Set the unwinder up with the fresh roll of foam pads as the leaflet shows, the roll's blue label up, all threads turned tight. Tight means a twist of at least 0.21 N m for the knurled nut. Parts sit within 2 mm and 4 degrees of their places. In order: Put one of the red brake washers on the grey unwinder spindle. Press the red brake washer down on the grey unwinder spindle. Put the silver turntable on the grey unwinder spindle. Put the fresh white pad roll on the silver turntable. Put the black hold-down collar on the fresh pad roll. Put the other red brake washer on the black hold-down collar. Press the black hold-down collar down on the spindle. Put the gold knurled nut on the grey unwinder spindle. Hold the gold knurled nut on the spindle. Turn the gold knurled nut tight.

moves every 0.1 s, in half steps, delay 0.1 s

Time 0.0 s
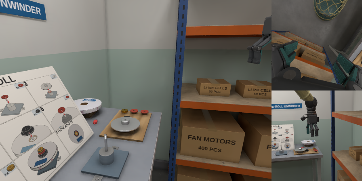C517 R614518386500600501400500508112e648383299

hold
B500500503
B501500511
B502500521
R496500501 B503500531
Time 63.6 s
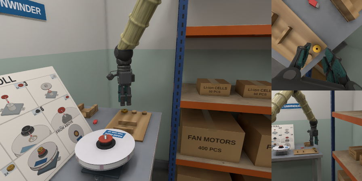C517 R485569439500600500474500597047e538428371

R498534498
R500526498
R502522500
R502518500
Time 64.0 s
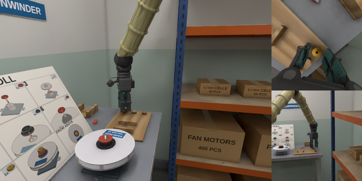C517 R485577439500600500474500597047e536432373

R498510500
hold
hold
R502500500500502500474
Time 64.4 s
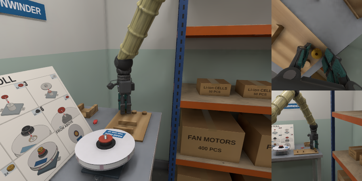C517 R485579439500600500474500597047e535434374

R500500498
hold
hold
R502498500
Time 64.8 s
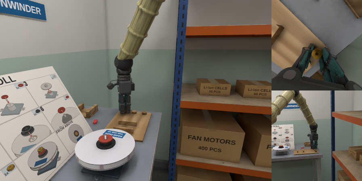C517 R485580439500600500475500597029e535434374

R500498500
hold
R500500500
hold
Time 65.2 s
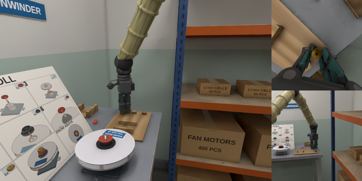C517 R485579439500600500475500597029e535434374

R500498500
R500486500
R500472500
R500446498e516468487
R499424496e522454479
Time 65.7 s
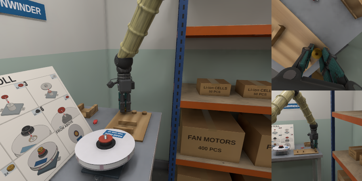C517 R485577439500600500475500597029e536432373

R498408489e524444467
R498406477500496498500e521442461
R500430453500484498500e521444459
R497458431500472500500
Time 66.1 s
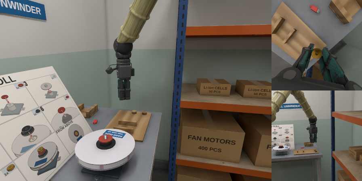C517 R485559436500600500474500597029e541421366

R494484412498466500500
R492496401498464500500
R493502395500464500500
R493500395500464500500
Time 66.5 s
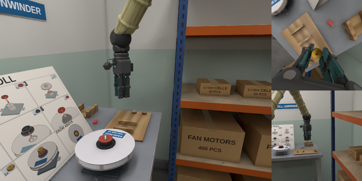C517 R484554419500600500452500588029e544411358

R493498395498464500500
R493500395498464500500e506474466
R493502393498464500500e506476466
R491500393500464500500e504480464
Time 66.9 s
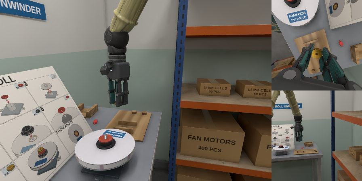C517 R482554393500600500428500569029e544403346

R493500395500464500500
R493500397498466500500
R493500406498468500500
R495502418498472500500
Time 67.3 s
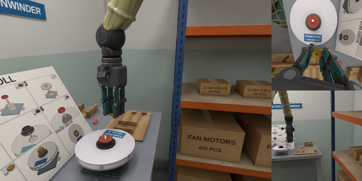C517 R480554373500600501414499550029e544400339

R496500440498480500500
R498500463498488500500
R499500484500494500500
R499500494500498500500
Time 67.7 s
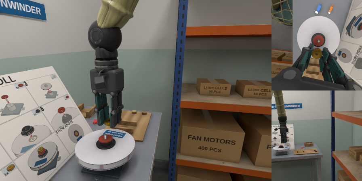C517 R479554359500600500407500536029e543398334

hold
hold
hold
hold
hold
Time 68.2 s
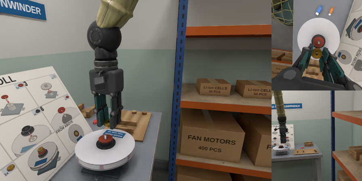C517 R479554359500600500406500535029e543398334

R497500491
R495502481
R491504470
R489506468
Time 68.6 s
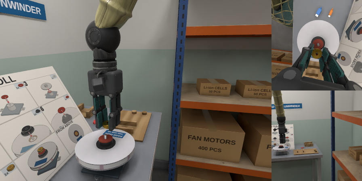C517 R478555356500600500406500535029e543398332

R493510481
R497512493e493506507
R500514498
R500514500
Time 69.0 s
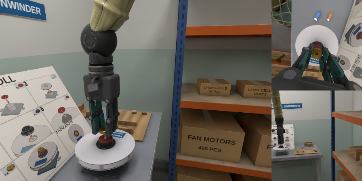C517 R477557353500600500406500535029e540399330

R498512498
R500514500
hold
R500504502
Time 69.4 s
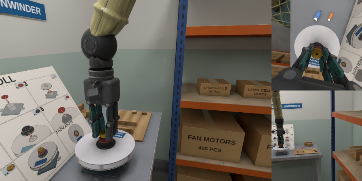C517 R477559352500600500406500535029e538400331

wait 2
R500504502500536500500
R500504502500570500500
R500504502502582500500e475502445
R500502502502584498500e484502465
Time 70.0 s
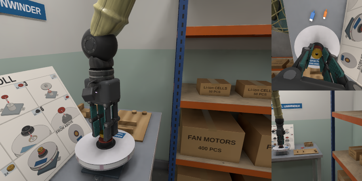C517 R477559352500600499418500557029e536400327

R500502502500586498500e490502484
R498502500500586500500e493502491
R498502500500584500500e497502495
R498502500500578498513e499502504
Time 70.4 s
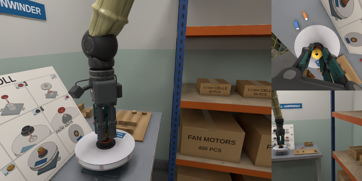C517 R477559352500600500467500594029e534400322

R498502502500550498500e501500508
R500502502500520500500
hold
R502498498500492500500
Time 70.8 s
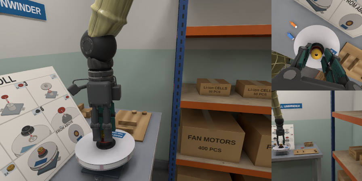C517 R477560352500600500505500600042e534400323

R500498498500454500500
R500500500500414500500e527500559
R502500502500396500500
R502498502500394500500
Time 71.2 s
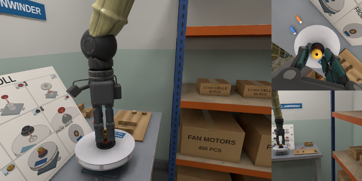C517 R477560352500600500462500592042e539401333

R500498500500394500500e534510577
R498500500500394500500
R500500502498392500500
R502500500498394500500e537524581
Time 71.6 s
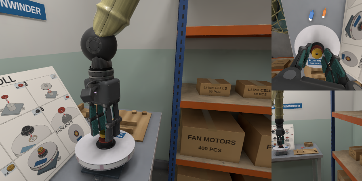C517 R477559352500600501411500545042e544402345

R500498500500394500500
R500498500500394502500e537532581
R500500500498392500500
R502500500498394500500e534542577
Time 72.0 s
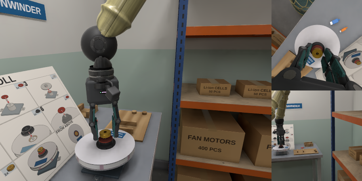C517 R477559352500600500406500466042e552408362

R500500500500394500500e533544572
R500498498500394500500
R500500498500392500500e528548563
R498500500498392500500
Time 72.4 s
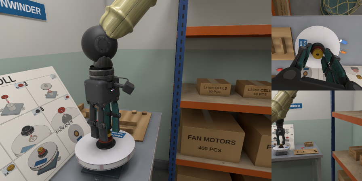C517 R477559352500600500459500409042e559417378

R498500500498392500500e525550555
R500500500500394502500
R500500498500394502500e521546544
R500498498500394500500
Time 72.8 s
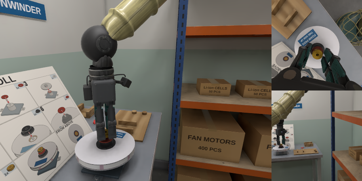C517 R477559352500600500539500408042e565428389

R500500500500392500500e516546537
R500500500498392500500
R500500498500392500500e511542530
R500500498500394500500
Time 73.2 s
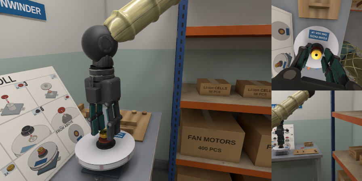C517 R477559352500600500594500465042e568438397

R498500498500394500500e510538524
R498500500500402500500
R500502500500436500500
R500498500500476500500
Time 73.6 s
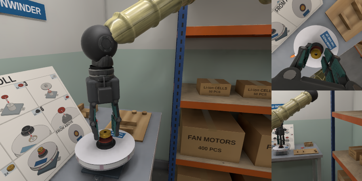C517 R477559352500600500591500541042e570445402

hold
R500500500500500500477
hold
hold
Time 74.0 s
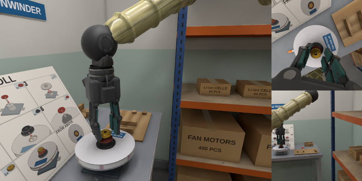C517 R477559352500600500586500550037e571446403

hold
hold
hold
R506500503500544498500e499490496
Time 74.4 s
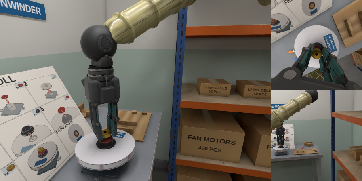C517 R476559352500600500586500551029e570446403

R506500503500588498500
R504500503500604498500e491466478
R504500503502608498500e490466476
R504502503502610498500
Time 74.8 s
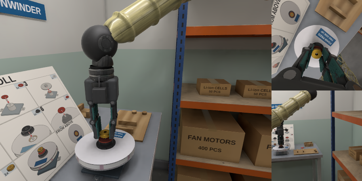C517 R477559352499600499600501492029e570442400

R504502503502610498500e483456467
R502502502503608496500
R502502502501610496500e480456462
R500502502500610498500e480456460
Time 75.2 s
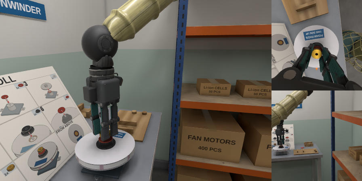C517 R477559352500600499563500422029e567433394

R500502502502610498500e479454454
R499502504502610498500
R499502504502610498500e473450443
R499502504502610498500
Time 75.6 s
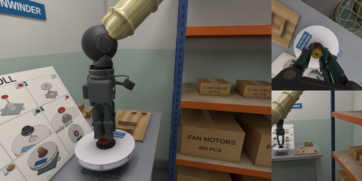C517 R477559352500600499487499401029e563424385

R499502504502610498500e468450434
R499502504502610498500
R499502504502610498500e464454423
R501504504502610498500
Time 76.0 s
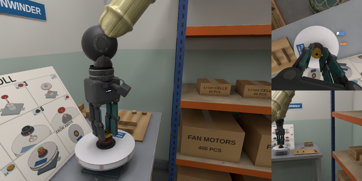C517 R477559352500600499419499442029e557414372

R501504504504610499500e461460415
R501504504505610497500
R501504504502608498500
R501504504502610498500e461476417
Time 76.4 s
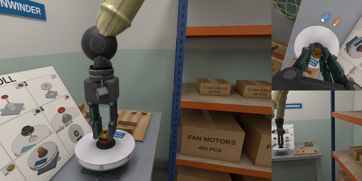C517 R477559352500600499402500519028e549405355

R502504502502610498500
R502504502502608498500
R502504502502610498500e459490418
R502504502501610496500
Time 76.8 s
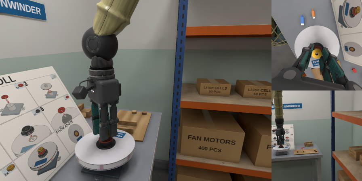C517 R477559352499600499446500584028e542401339

R500504502500604498513
R500504500502570498500
R500504500502528498500
hold
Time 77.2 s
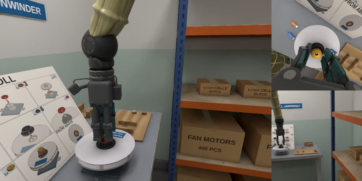C517 R477560352500600500504500600042e535400325

R502500502500496500500
R502500500500460500500e513500531
R500500498500418500500
R500500500500396500500e531506570
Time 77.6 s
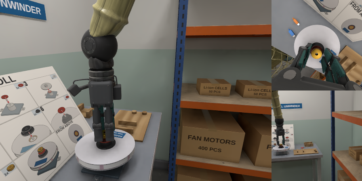C517 R477560352500600500483500599042e536400327

R500498502500392500500
R500498500500392500500e534512577
R500500500500394500500
R500500502500396500500e534520579
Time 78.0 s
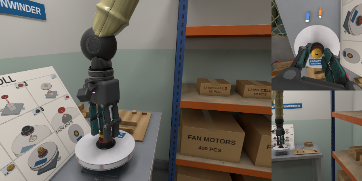C517 R477559352500600500417500555042e543402342

R500500500500394500500
R500500500498394500500
R500502500498394500500e537536583
R500500502500394502500
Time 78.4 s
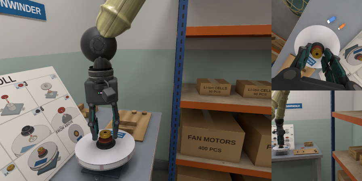C517 R477560352500600500402500478042e550407359

R502500500500394500500e534542575
R500500498500392500500
R498500500500394500500e529550570
R500500500498394500500
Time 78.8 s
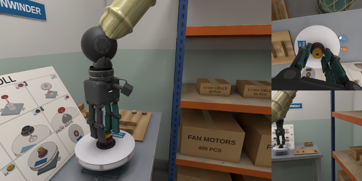C517 R477560352500600500449500414042e558416375

R500500500498394500500
R500502500500394500500e522548550
R498500498500392500500
R500500498500392500500e519548544
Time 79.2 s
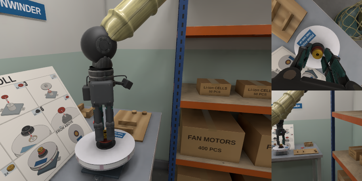C517 R477560352500600500527500404042e563427388

R500500500500392500500
R500502500498392500500e515544535
R498500498498394500500
R498500498500392500500e513542531
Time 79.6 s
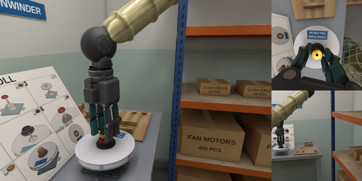C517 R476560352500600500588500453042e567436396

R500500498500392500500
R500502498498394500500
R498500500498398502500e511534522
R500500500500432500500
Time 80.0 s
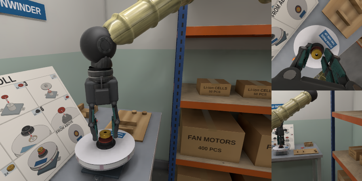C517 R476560352500600500595500531042e569444401

R500500500500474500500
hold
R500500500500500500477
R500500500
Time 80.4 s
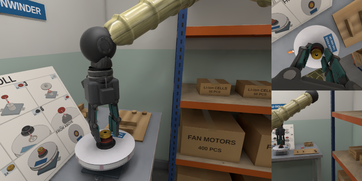C517 R476560352500600500586500550042e570447403

hold
R502500500
hold
hold
R502500500500544500500e499490494
